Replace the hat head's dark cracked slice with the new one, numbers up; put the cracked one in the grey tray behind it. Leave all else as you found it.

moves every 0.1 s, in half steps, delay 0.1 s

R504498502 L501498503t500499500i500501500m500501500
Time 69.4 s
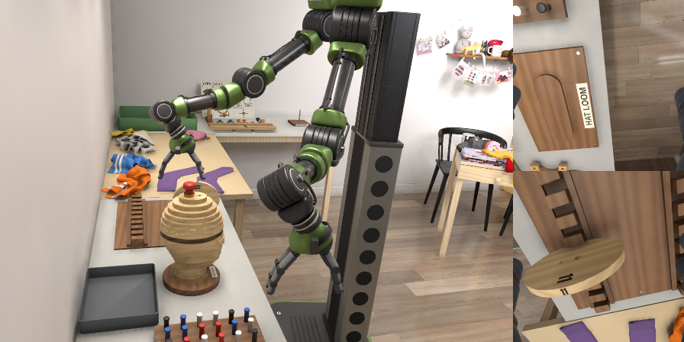C519 R438636612500600500400500495126t500425646i512574647m488574647e494556652 L530634447500600500600500505126t500575645i512426647m488426647e545577527

R498494499494500503500 L484496505503506504500t500491500i500509500m500509500
R488492493483500507500 L457490509509518509500t500488500i500512500m500512500
R475488491471498512500 L422484515515532515500t500489500i500511500m500511500
R465484488462498516500 L389476525520546517500t500489500i500511500m500511500
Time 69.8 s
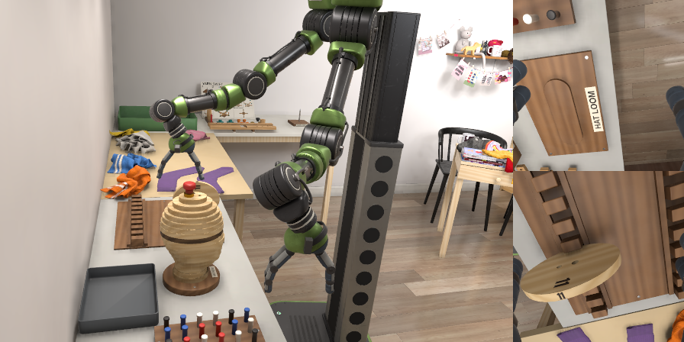C519 R437636611498600494400497495126t500425646i512574647m488574647e494557653 L525634448497600504600503499112t500566646i512436647m488436647e544576526

R464478490457496520500 L370472535523554521500t500489500i500511500m500511500
R468476497458496523500 L365470546523558521500t500489500i500511500m500511500
R475476505459496526500 L367470554521558520500t500489500i500511500m500511500
R482476513462496525500 L370468562520558517500t500489500i500511500m500511500
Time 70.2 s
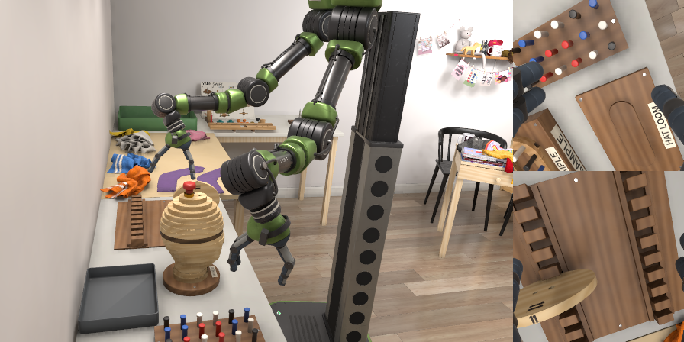C519 R430632609486594470401484495126t500425646i512574647m488574647e498565660 L502629454489597520593517468087t500553646i512448647m488448647e536572524

R491478520464494526500 L374468571517558516500t500489500i500511500m500511500
R498478529468494526500 L376470579515558515500t500489500i500511500m500511500
R510480537473492526500 L382472589513558514500t500497500i500502500m500502500
R517482541474494527500 L386472596512558511500t500488498i500510499m500510499
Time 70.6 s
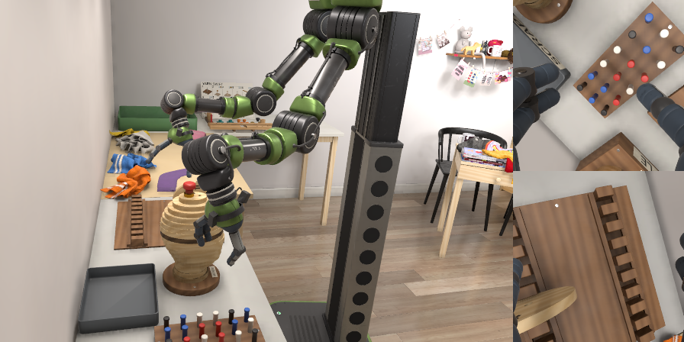C519 R427628612473582450405468497126t500425646i512574647m488574647e506575669 L478624467490593534574530439062t500540646i512461647m488461647e526568527

R525484547477494526500 L393476604510556510500t500498500i500502500m500502500
R534486552480494525500 L399478609509556509500t500487498i500510499m500510499
R541486556484492526500 L407482616507556508500t500501500i500501500m500501500
R547488557487492525500 L411482620505554507500
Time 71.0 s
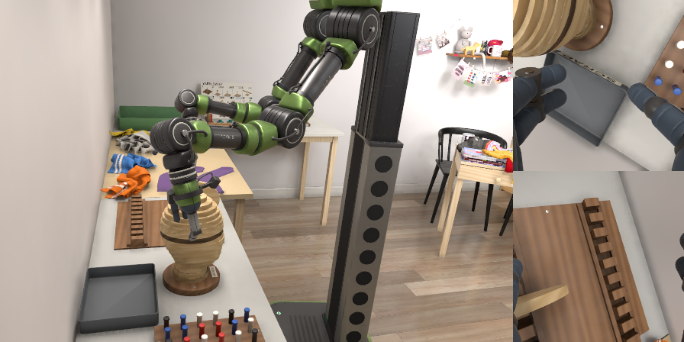C519 R432625620464570438412452498126t500425646i512574647m488574647e518584677 L459620486499591542546538420047t500532645i512467646m488467646e517567533

R553490558490492524500 L418486629505554507500
R557490560490492524500 L427488633502552508500
R561492560492492523500 L436490638501552507500i500499500m500499500
R565492562495492522500 L443492642499552506500
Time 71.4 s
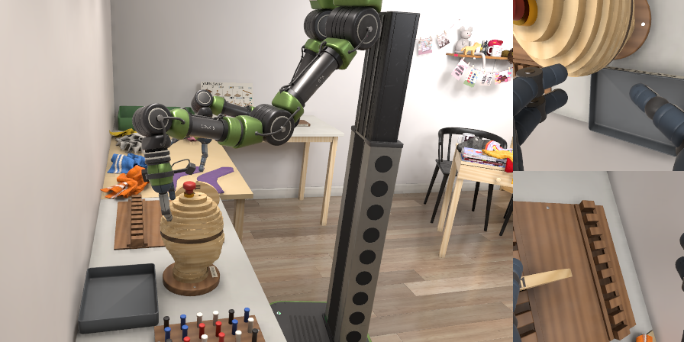C519 R442623631456558431421438498126t500425646i512574647m488574647e537592685 L443618511511590542512541409052t500535645i512466646m488466646e510570547

R567494561498492521500 L450494646499550506500
R567494561499492520500 L460496648497550505500
R567496558499492520500 L470496650497548505500
R568496556501490519500 L478498652496548507500
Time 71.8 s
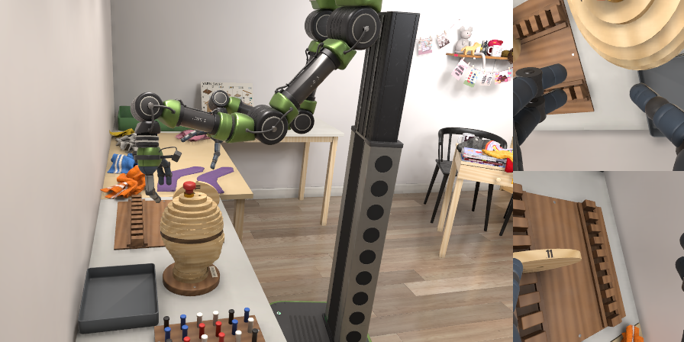C519 R452622641453552428429430495126t500425646i512574647m488574647e549595688 L435617534519591536485539409052t500535645i512466646m488466646e508572557

R568496554502490517500 L487498652496548507500
R568496552502488517500 L495498654495548509500
R566498551502488517500 L507498653494548508500
R563500547505486516500 L516500653495546509500
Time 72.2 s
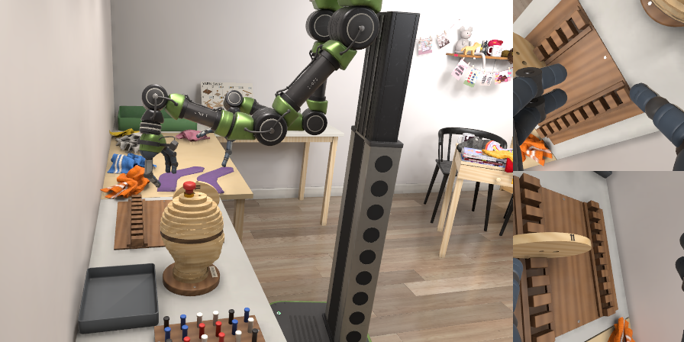C519 R464621650453547426438422490126t500425646i512574647m488574647e563596690 L433617561525593527457535417052t500535645i512466646m488466646e510577570

R562502546506486514500 L526500652495546509500
R558502544506484514500 L534500649494546511500
R556504543506484514500 L543498645495548513500
R553506542505482516500 L551496643495548513500
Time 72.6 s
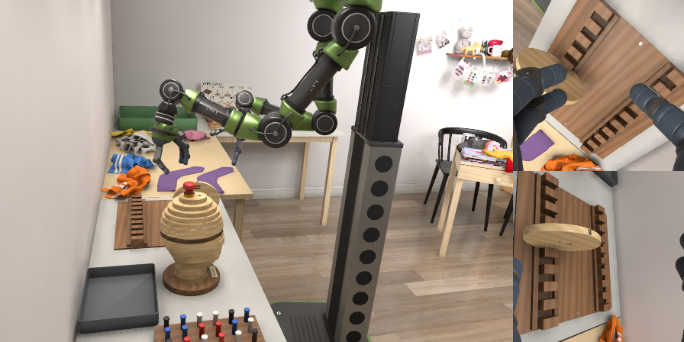C519 R475621660456545423448417481126t500425646i512574647m488574647e576594687 L438617591525596514430527434052t500535645i512466646m488466646e520583585

R550508542503480515500 L562496639496548512500
R546510542503480515500 L568494636498548512500
R540512544503478515500 L577492632499548515500
R537514545503476515500 L584490628499550515500
